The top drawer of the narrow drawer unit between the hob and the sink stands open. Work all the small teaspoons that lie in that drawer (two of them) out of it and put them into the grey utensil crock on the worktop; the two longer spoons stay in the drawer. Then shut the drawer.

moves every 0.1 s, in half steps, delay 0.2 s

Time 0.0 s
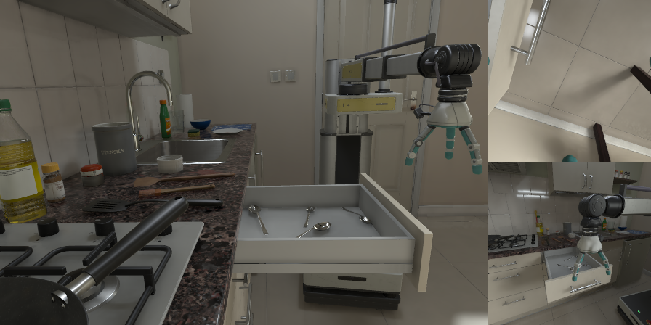C515 R625554436500600499598500482142t500418647i571541647m429541647e625492462

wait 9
R497500501500502500500
R482500503496516500500t500504500i497498500m503498500
R463500505493534500500t500507500i494496500m506497500
R442498513489552498500t500510500i491495500m509495500
R427498515484568495500t500510500i491495500m509495500
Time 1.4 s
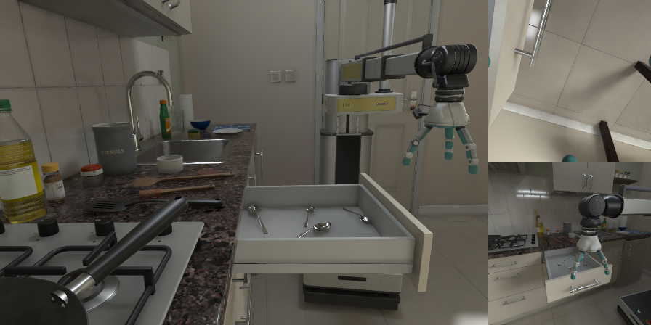C515 R621554437500600497595499469140t500422647i568539647m432539647e622492464

R420496518483574494500t500509500i491495500m509495500
R419496519484576492500t500507500i491495500m509495500
R419496522484576492500t500505500i491495500m509495500
R421494523483574489500t500505500i491495500m509495500
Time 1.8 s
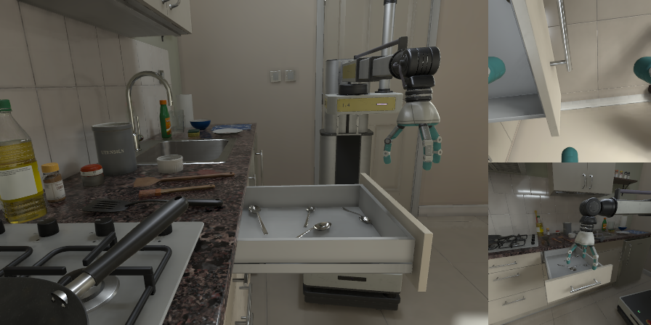C515 R604553440500599485566489425116t500434647i557533647m443533647e607492474

R423492524481574488500t500506500i491495500m509494500
R422492526483574487500t500507500i491495500m509494500
R424490530483574487500t500508500i490494500m509494500
R426490531482574484500t500508499i490494497m510495497
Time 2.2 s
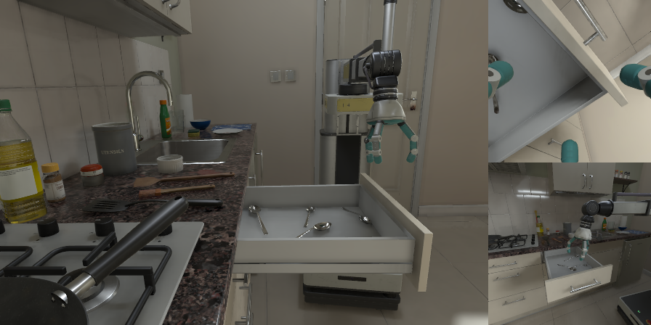C515 R587552445497596473514473405095t500441647i546527647m454526647e594492486

R425488533480572483500t500508500i490494494m510494494
R424488534479572482500t500508500i490494490m510494490
R427486537478572479500t500508500i491495488m510494488
R430486539478572479500t500510495i491495491m509495491
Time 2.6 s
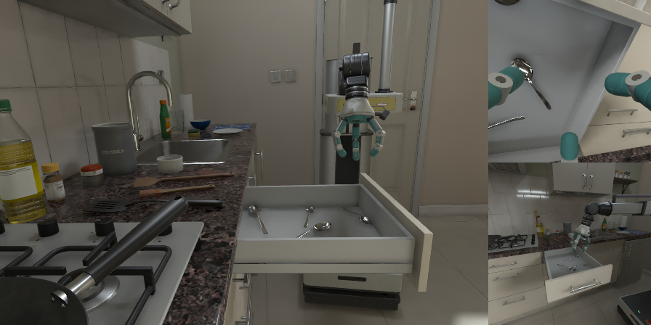C515 R570549451492592462459462417069t500450647i534519641m466519641e583492499

R431486541476570478500t500511491i491495495m509495495
R430484543476568478500t500511488i491495498m509495498
R436484540477562476500t500510490i495497499m505497499
R446484537478556479500t500510494i496498500m504498500
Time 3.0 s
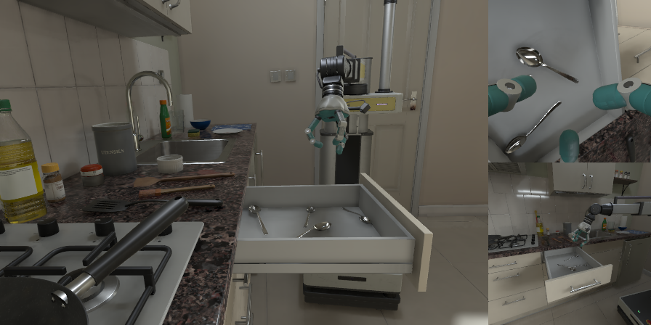C515 R554546460484586452418462458044t500464639i523513633m477513633e574492513

R457488530482544484500t500508497
R472492522489530488500t500507499
R484496511494516494500t500505500
Rt500496501i497498499m503498499
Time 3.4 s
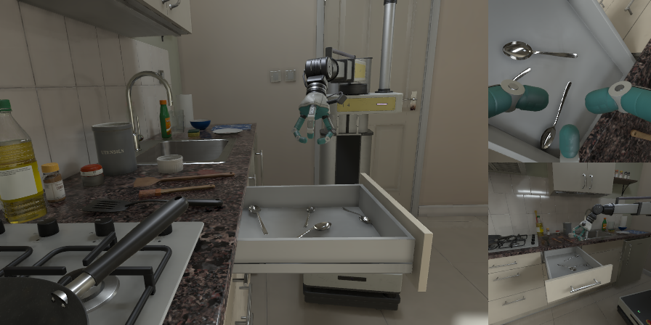C515 R544543467479582447405471492031t500474632i519511633m481511633e569492522

Rt500502500i500499500m501500500
hold
Ri501501500m499501500
R500504500
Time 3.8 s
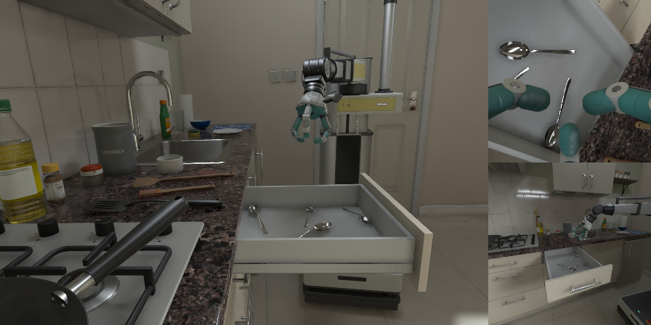C515 R543543467478582447404471495028t500476633i518510632m482511632e568492522

R500514500e499514502
R500524500e501526503
R500534500e501534503
R500542500e500540500
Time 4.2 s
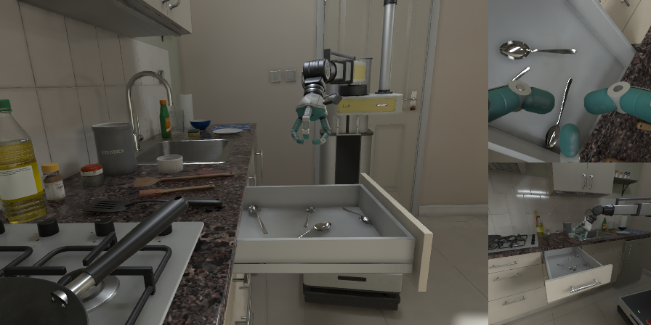C515 R543545467478582447404471495028t500478632i519511632m481511632e568495522

R500550500e499544497
R500558500e497544493
R500556500e498544496
R500550500e500544500
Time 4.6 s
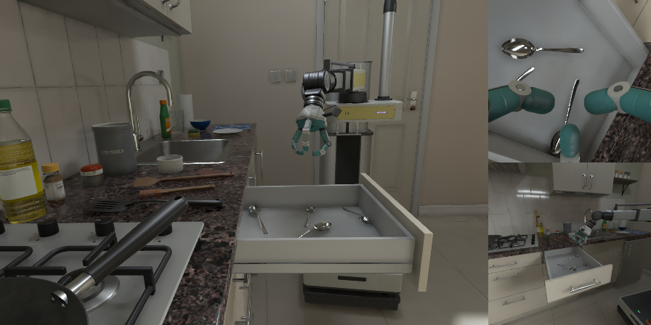C515 R543556467479583448404472494028t500478632i519511632m481511632e568505521

R502552501e500544500
R500552500e500544500
R500550500e500544500
R500550500e500544500
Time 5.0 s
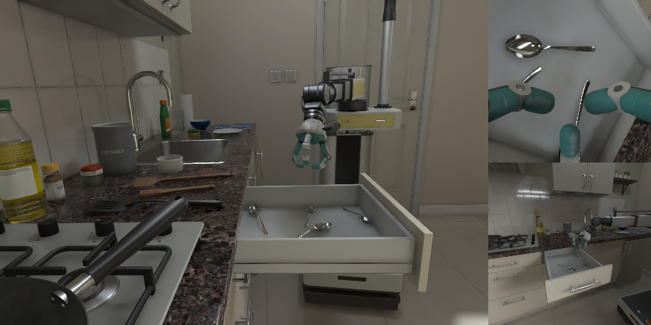C515 R544566467479583448404472494028t500478632i519511632m481511632e568515521

R500550500e500544500
R500554500e498544499
R500552500e498544499
R500550500e500544500
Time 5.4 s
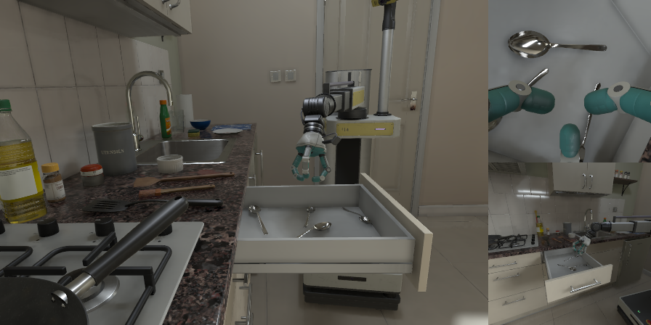C515 R544576467479583448404472494028t500478632i519511632m481511632e568525521

R500552500e500544500
R500550500e500544500
R500552500e498544499
R500550500e500544500
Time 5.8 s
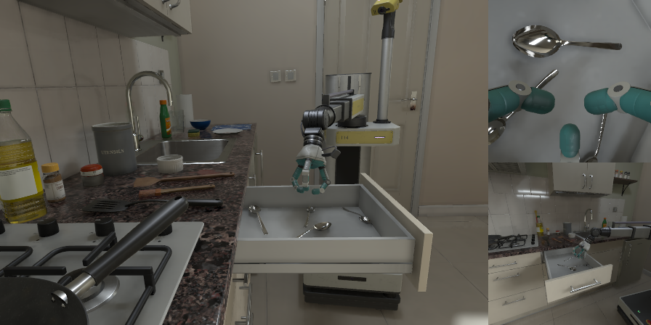C515 R543586467479583448404472494028t500478632i519511632m481511632e568535521

R500552500e498544499
R500550500e500544500
R500548500e501544503
R500540500e501544506
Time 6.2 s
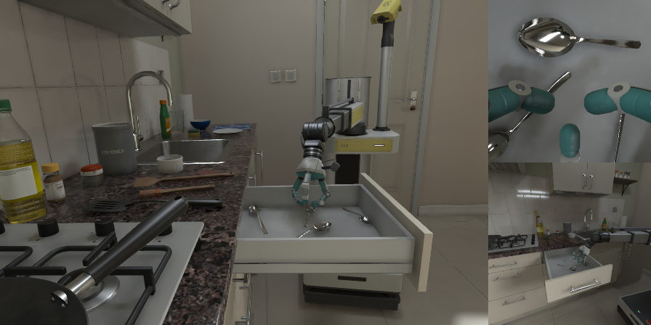C515 R544596467479583448404472494028t500478632i519511632m481511632e568545521

R500530500e501534506
R500518500e501520503
hold
hold
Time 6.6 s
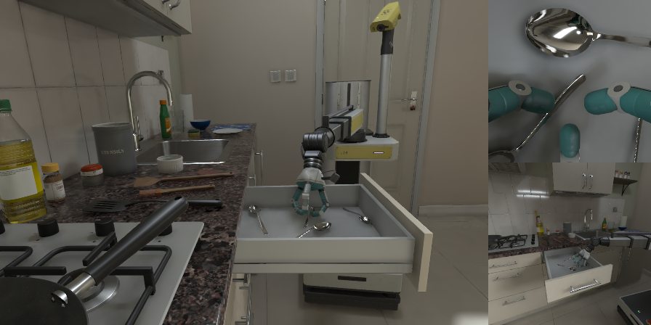C515 R543602467478582447404471495028t500478632i519511632m481511632e568552522

hold
R501502498
R499506494504500498500
R497508493507500497500
R498508496508500495500
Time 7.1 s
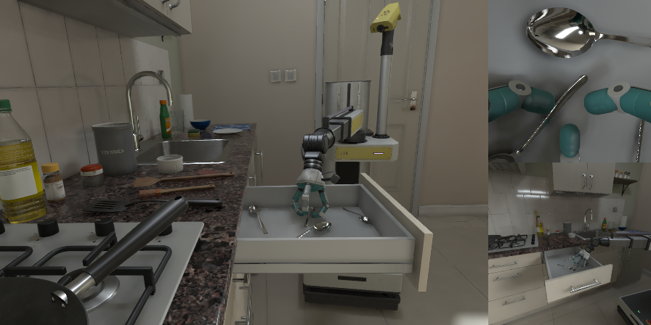C515 R544603466479583448404472494028t500478632i519511632m481511632e568552521

R500510500509500496500
R500510500509500496500
R500512500509500496500
R500510500508500495500
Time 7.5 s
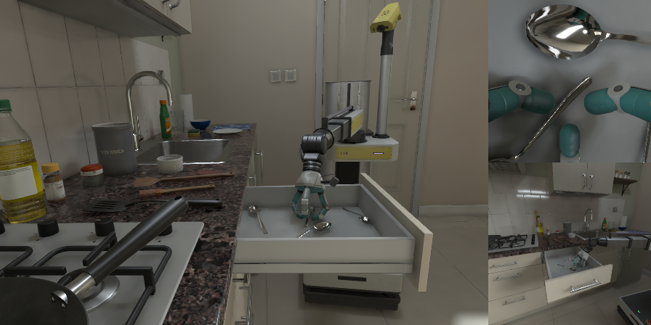C515 R543605466481586453404475493028t500478632i519511632m481511632e566552518

R501506498507500497500
R500504500507500497500
R500500500500500500500
hold
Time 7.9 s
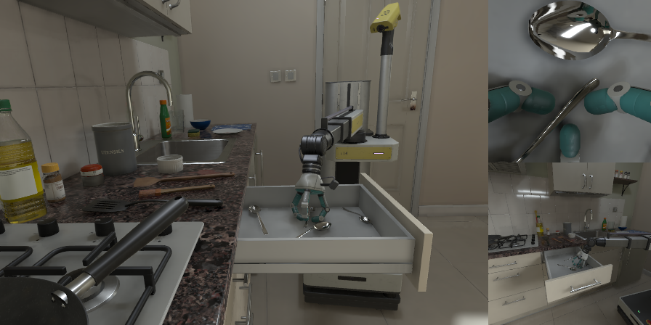C515 R543607466483589458403478491028t500479632i519511632m482512632e565552515

Rt500499501m499499501
hold
Rt500500501
hold
R500502500t500503500i498498500m502499500
R498504499503500499500t500505500i496497500m504497500
hold
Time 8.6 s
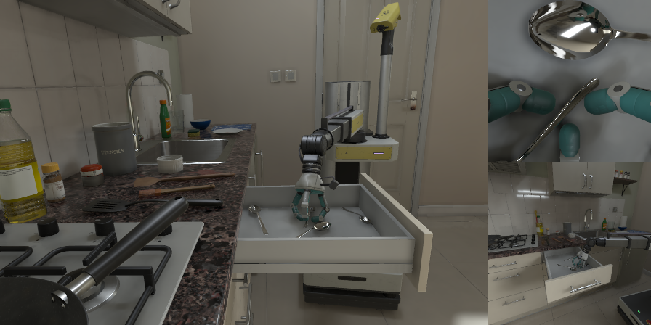C515 R543607466483589457403477492028t500478632i519511632m481511632e565552515

R499502497t500503501i496498500m503497501
R498502499t500503501i496498500m503497501
R498502499503500499500i496498500m503497501
Rt500503501i496498500m503497501
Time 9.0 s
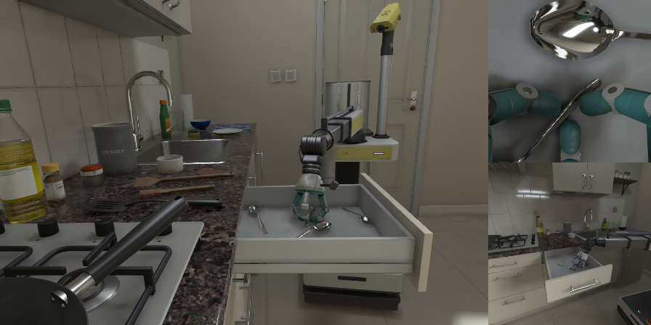C515 R544607466483589458403478491017t500484632i515508632m487509632e565552515

R499502497t500503501i496498500m503497501
R498504499t500503501i496498500m503497501
R498502499500500500500t500498501i496497500m499500500
Ri496497500
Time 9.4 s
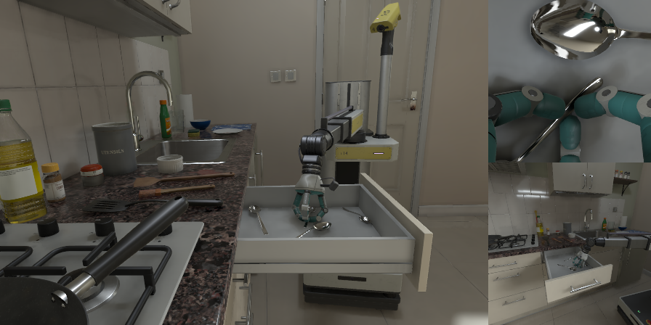C515 R544607466484590459403478491008t500488632i510506633m491506632e565552514

Rt500499501i499500500m500498500
Rt500502500i497499498m503497499
Rt500503499i497499497m505496497
Ri496498497
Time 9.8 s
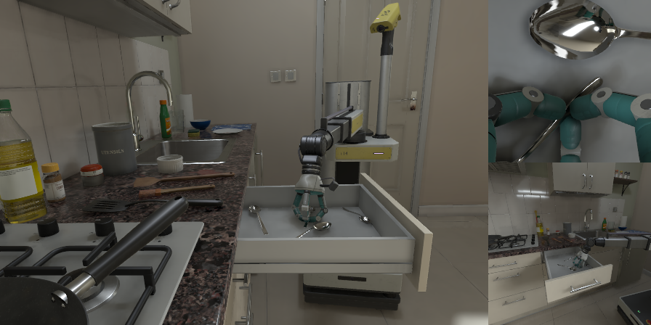C515 R543607466484590459403478491006t500488631i508505632m491506632e565552514

Rm503497498
Ri499499499
hold
R498492499e499490497
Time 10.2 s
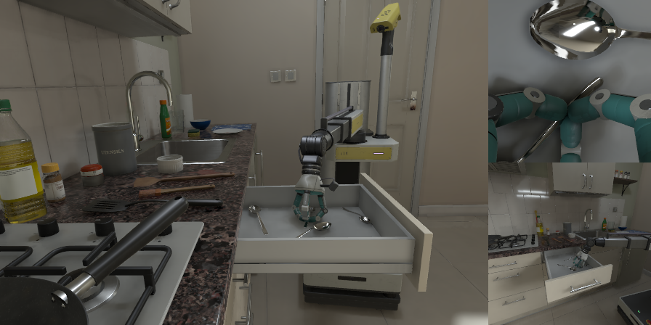C515 R543607466484590459403478491003t500489631i506504630m492506631e565552514

R498480499i500500501m503496498e499478497
R500468500i498499499e501468498
R500458500t500503499e502462501
R500450500i497499498e503456502
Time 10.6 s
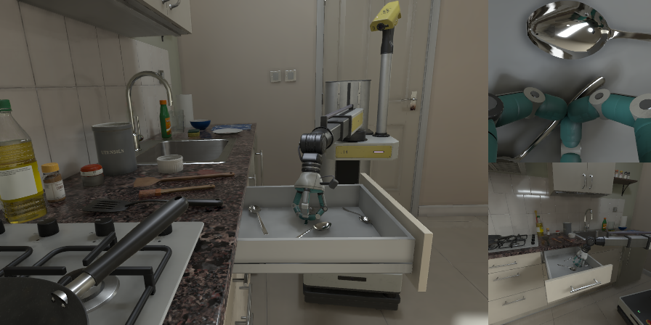C515 R543604466484590459403478491003t500489631i507503631m493506632e565548514

R500444500t500502499i499500500m502498499e504456505
R500446500m502498498e502456504
R500446500i499500500m503497498e502456501
R500448500t500503498e502456501
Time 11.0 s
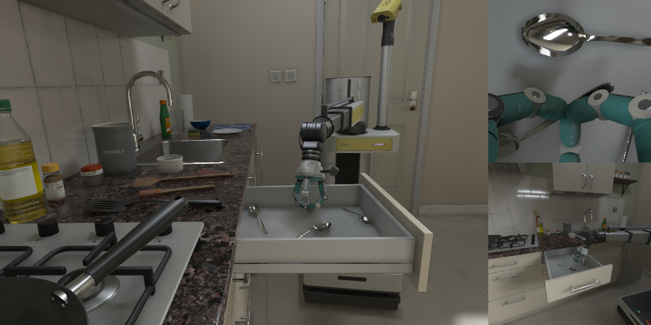C515 R543593466483589458403478491002t500489632i506503630m492505632e565538515

R500446500i498499499m504497497e502456501
R500446500i498499500e502456501
R500448500e500456500
R500448500e501456498
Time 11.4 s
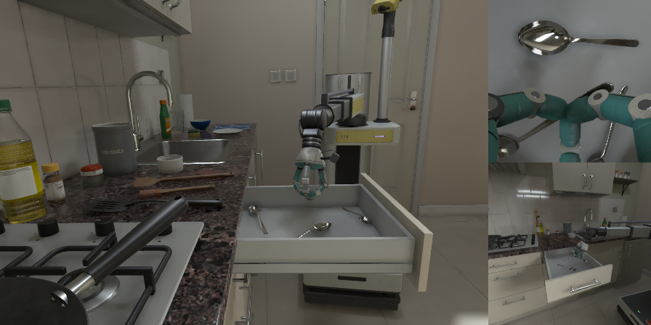C515 R543583466483589458403478491002t500489632i506503630m492505632e565528515

R500448500e502456501
R500446500e502456501
R500446500e502456501
R500448500e501456498
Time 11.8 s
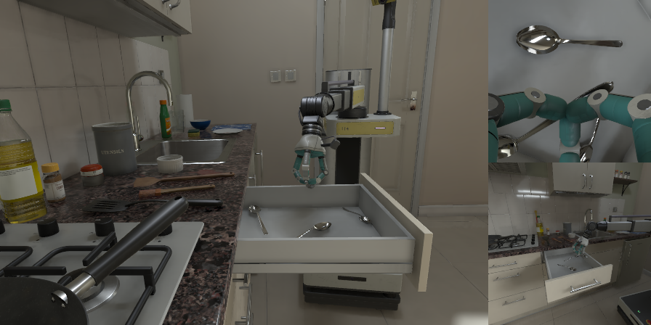C515 R543573466483589458403478491002t500489632i506502630m492505632e565518515

R500448500e500456500
R500446500e502456501
R500450500e501456498
R500460500e498456492
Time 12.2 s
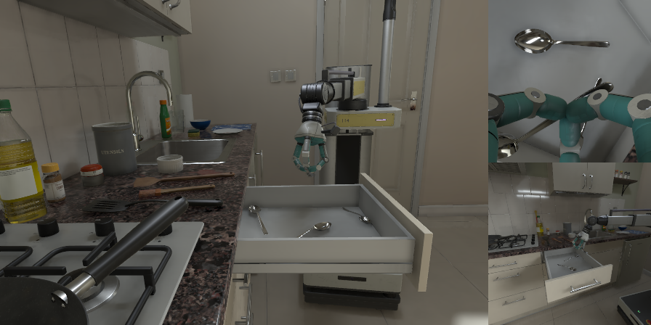C515 R543563466483589458403478491002t500489632i506502630m492505632e565508515

R500472500t500504497m505498497e498468492
R500488500e499486497
hold
hold
